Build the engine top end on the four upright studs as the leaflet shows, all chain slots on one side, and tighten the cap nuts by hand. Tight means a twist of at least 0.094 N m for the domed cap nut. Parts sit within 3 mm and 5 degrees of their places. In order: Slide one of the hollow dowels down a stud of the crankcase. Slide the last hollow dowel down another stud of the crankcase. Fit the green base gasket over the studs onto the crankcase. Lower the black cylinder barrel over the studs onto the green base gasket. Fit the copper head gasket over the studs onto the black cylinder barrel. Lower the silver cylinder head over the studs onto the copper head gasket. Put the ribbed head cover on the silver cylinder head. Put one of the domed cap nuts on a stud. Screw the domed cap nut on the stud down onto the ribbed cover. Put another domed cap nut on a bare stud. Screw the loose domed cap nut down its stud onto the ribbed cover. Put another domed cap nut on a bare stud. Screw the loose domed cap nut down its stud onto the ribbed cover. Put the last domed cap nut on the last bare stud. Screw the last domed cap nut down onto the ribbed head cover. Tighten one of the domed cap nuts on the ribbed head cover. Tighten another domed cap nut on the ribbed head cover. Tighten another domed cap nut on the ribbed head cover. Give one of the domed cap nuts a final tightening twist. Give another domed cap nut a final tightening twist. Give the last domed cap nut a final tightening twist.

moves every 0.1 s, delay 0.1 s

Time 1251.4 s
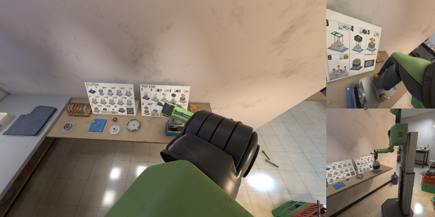C554 R521669357496600505577499564011t515529625i515564626m506544574r490540566e566616298 E451554

R504499508501500499500
R506499516502500498500
R496499518500500499500
R484500516498500501500
R478500506498500503500t507506499
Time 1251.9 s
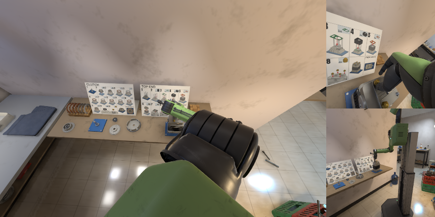C554 R519668364497600505576499564017t510523625i515564626m506544574r490540566e562617302 E451554

R481500494497500504500t507508499
R493501481t502503500
R507500475t499500500
R518499482502500499500t499499500
R525501491502500496500
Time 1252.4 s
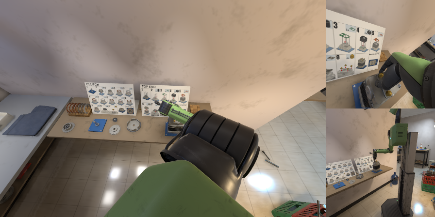C554 R519669356495600504576502565012t515529624i515569627m506544574r490540566e565617297 E451554

R517499507503500496500i500495498
R507500520i500499499
R492501524
R482500518498500502500
R477499506498500504500t508503500
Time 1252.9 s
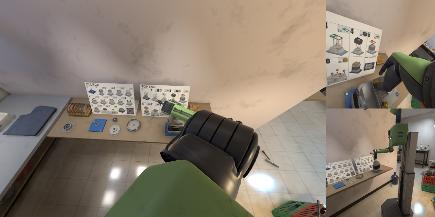C554 R520669363497600505576499565016t507523624i516564625m506544574r490540566e562617302 E451554

R480499494497500504500t510507500
R493501482t503503500
R507500476t500501500
R518499482502500499500
R525501490502501496500t499499500
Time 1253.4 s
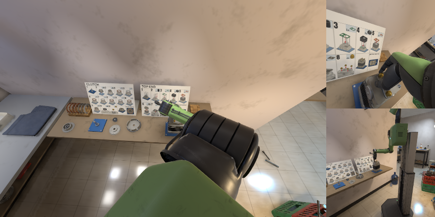C554 R519669356495600504576502565012t516529624i516569626m506544574r490540566e565617297 E451554

R518499507503501496500i499495499
R507500520i499499500
R492501524
R481501519498500502500
R477499506498499504500t507504500
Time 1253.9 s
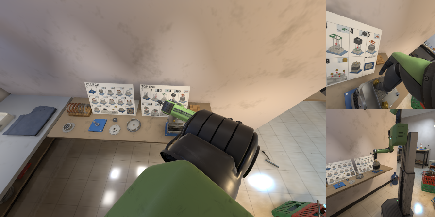C554 R520669363497600505576499564017t507523624i515565625m506544574r490540566e562617302 E451554

R481499494498500504500t510507500
R493500481498500502500t503503500
R506499476t500501500
R518500482501500498500t499500500
R524501491502501497500i500493499
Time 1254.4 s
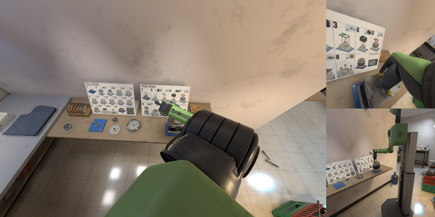C554 R519669356495600503576502565012t516529624i515568626m506544574r490540566e565617297 E451554

R517499508503500497500
R506500520502500497500i500499500
R492501524500500499500
R482501519499500502500
R478499507498500504500t508503500
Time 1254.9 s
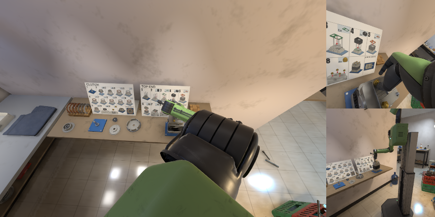C554 R520669363497600505576499565016t506523625i515565626m506544574r490540566e563617302 E451554

R480499494497500504500t511507500
R493501481t503503500
R506500476t500501500
R518499482501500498500t499499500
R524500491502501496500
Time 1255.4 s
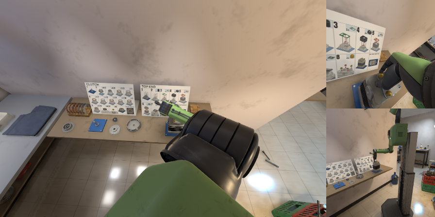C554 R519669356495600503576502565012t516529625i515569626m506544574r490540566e565617297 E451554

R517500507503501497500i500495499
R507501520502501498500i500499500
R493501524
R482500519499500502500
R477499506498499504500t508504500
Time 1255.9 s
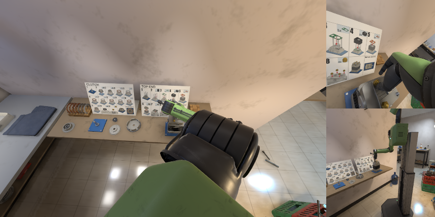C554 R520669364497600506576499564017t507523625i515565626m506544574r490540566e562617302 E451554

R480499494497500503500t511507500
R493501482498500502500t503503500
R506500477t500501500
R518499482501500498500
R524500491502501496500
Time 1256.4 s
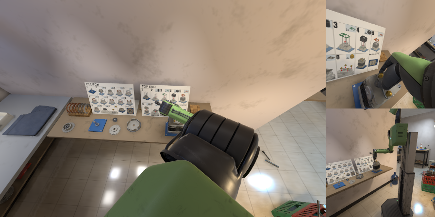C554 R519669356495600504576502565012t516529625i515569626m506544574r490540566e564617297 E451554

R517500507503501497500t499499500i500495499
R507501520502500498500i500499500
R493501524
R482500518498500502500
R477500506498500504500t508504500
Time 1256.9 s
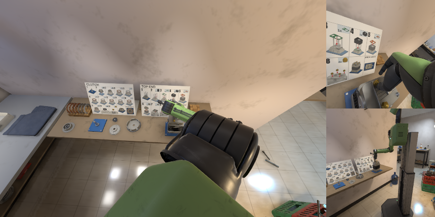C554 R520669363497600505576499565016t505524624i515565626m506544574r490540566e562617302 E451554

R480500495497500504500t512506500
R493500482t504503499
R506499476t500501500
R518499482502500499500t499500500
R525501491502501496500t499499500i499494498
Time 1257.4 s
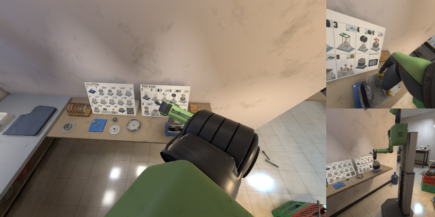C554 R519669356495600504576502565012t516529624i515569627m506544574r490540566e565617297 E451554

R518500506503501497500i499495498
R507500520502500498500i500499499
R492501524500500499500
R481501519498500501500t500501500
R477500506498500503500t508505500
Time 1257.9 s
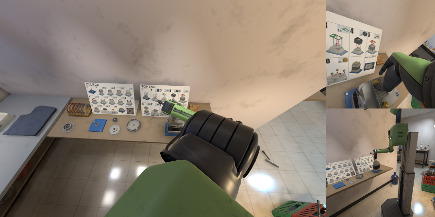C554 R520669364497600505576499565017t507522624i515564625m506544574r490540566e562617302 E451554

R481499494498500504500t510508500
R493500481498500502500t502502500
R506500477
R515500485501500499500
R519501495502501497500
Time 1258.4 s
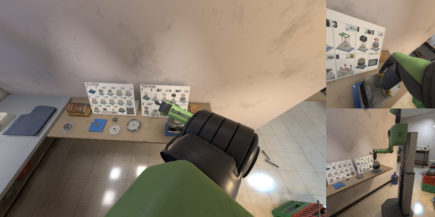C554 R518669357495600503576502565012t516529624i515568626m506544574r490540566e564617297 E451554

R512500501i499495500
Ri499499500
hold
hold
hold
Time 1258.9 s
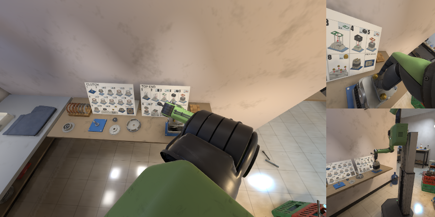C554 R521669357497600505577499564010t515529624i515565625m506544574r490540566e566616298 E451554

hold
hold
hold
hold
hold
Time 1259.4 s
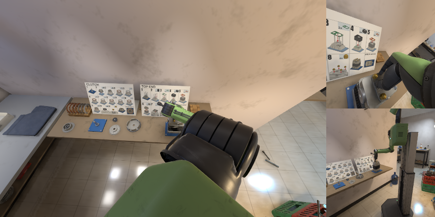C554 R521669357497600505577499564010t515529624i515565625m506544574r490540566e566616298 E451554

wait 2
R500496500
R500492500501500499500
R500489499
R500487499501500498500
R500482500502501498500
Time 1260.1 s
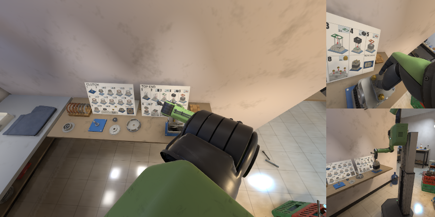C554 R521665357498600506577497564010t515529624i515565625m506544574r490540566e567615299 E451554

R499480500502501498500
R499486500
hold
hold
R501500499500500500500
R500500499
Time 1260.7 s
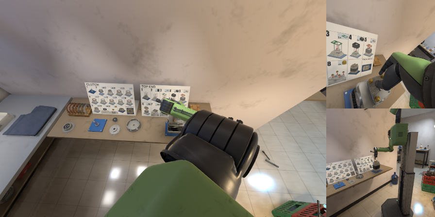C554 R521659357500600508577495564010t515529624i515565625m506544574r490540566e567614301 E451554

R500500500t499491500i504506500m499494503r500495503
Rt500478500i506517501m499499507r500500509
Ri505523502m499505513r499503512
Ri503523500m500506513r498504513
Ri502523497m500508513r498506512
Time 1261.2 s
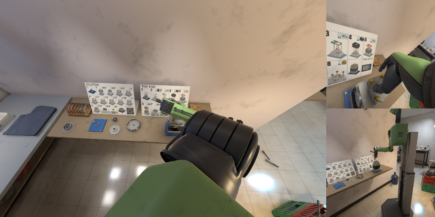C554 R521659357500600508577495564040t515510625i520584627m505544585r490540577e567614301 E451554

Ri502523495m500510512r499508512
Ri502522493m499511512r500509512
Ri502522490m500513511r500510511
Ri502519490m500514510r500512511
Ri501515490m500516509r500513510
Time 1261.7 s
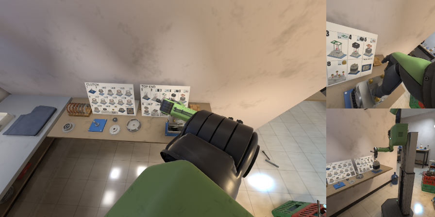C554 R521659357500600508577495564069t515507624i523620617m505560604r488553596e567614301 E451554

Rm500517507r500515509
Rm500518506r499516507
Rm500519504r499517506
Rm499519503r499518504 B500500501
Rm499515502r499517503 B502500510
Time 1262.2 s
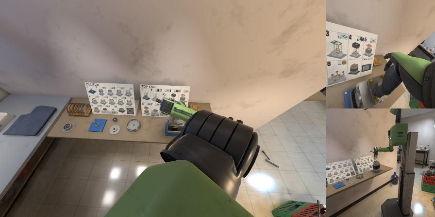C554 R521659357500600508577495564088t516507624i524631609m505589615r488577610e567614302 E451554

Rm500511502r500513502 B505500526
R498500500m500508502r500509502 B508500545
Rm500507502r500507502 B510501558
R497500501m500507502r500506502 B511501565
Rm500507502r500506502 B511501563
